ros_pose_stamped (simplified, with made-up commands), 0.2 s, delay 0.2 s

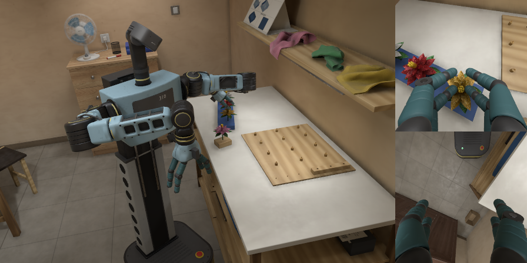R 504 -139 327, 0 0 -100, 0 100 0, 112, tips 19 -66 131, 19 66 131, -19 66 131, -19 -66 131. L -84 614 138, 19 61 -77, 95 -31 -1, 14, tips 19 16 131, 19 -14 131, -19 -15 131, -19 15 131. Base. Camera 1199 -626 956, -69 53 -48, 64 76 -8
right_pose: {position: {x: 0.5036, y: -0.1390, z: 0.3268}, orientation: {x: 0.000, y: -1.000, z: 0.001, w: 0.001}}
right_gripper: {position: 0.1117}
right_thumb: {thumb_x: 0.0186, thumb_y: -0.0658, thumb_z: 0.1312}
right_index: {index_x: 0.0186, index_y: 0.0657, index_z: 0.1312}
right_middle: {middle_x: -0.0186, middle_y: 0.0657, middle_z: 0.1312}
right_ring: {ring_x: -0.0186, ring_y: -0.0657, ring_z: 0.1312}
left_pose: {position: {x: -0.0839, y: 0.6141, z: 0.1377}, orientation: {x: -0.762, y: -0.552, z: -0.273, w: 0.202}}
left_gripper: {position: 0.0138}
left_thumb: {thumb_x: 0.0186, thumb_y: 0.0155, thumb_z: 0.1307}
left_index: {index_x: 0.0186, index_y: -0.0145, index_z: 0.1307}
left_middle: {middle_x: -0.0186, middle_y: -0.0151, middle_z: 0.1309}
left_ring: {ring_x: -0.0186, ring_y: 0.0150, ring_z: 0.1307}
base: {forward: 0.0000, left: 0.0000, turn_left: 0.000}

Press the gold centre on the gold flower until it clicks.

right_pose: {position: {x: 0.5035, y: -0.1391, z: 0.3269}, orientation: {x: 0.000, y: -1.000, z: 0.000, w: 0.001}}
left_pose: {position: {x: -0.0841, y: 0.6143, z: 0.1447}, orientation: {x: -0.761, y: -0.553, z: -0.276, w: 0.198}}
left_gripper: {position: 0.0163}
left_thumb: {thumb_x: 0.0186, thumb_y: 0.0165, thumb_z: 0.1305}
left_index: {index_x: 0.0186, index_y: -0.0162, index_z: 0.1308}
left_middle: {middle_x: -0.0186, middle_y: -0.0163, middle_z: 0.1310}
left_ring: {ring_x: -0.0186, ring_y: 0.0163, ring_z: 0.1308}
base: {forward: -0.0001, left: 0.0000, turn_left: 0.000}
